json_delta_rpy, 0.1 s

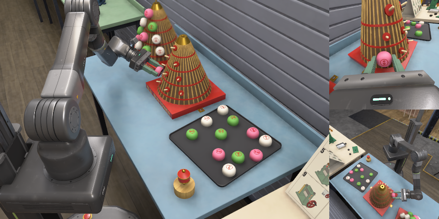R 290 568 90, 85 -38 -37, -40 -91 1, 44. Base. Camera 434 -615 864, -8 76 -65, 100 6 -6

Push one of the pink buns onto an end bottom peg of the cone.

{"arm": {"position": {"x": 3.6, "y": -1.5, "z": -2.0}, "grip": 0.31}}
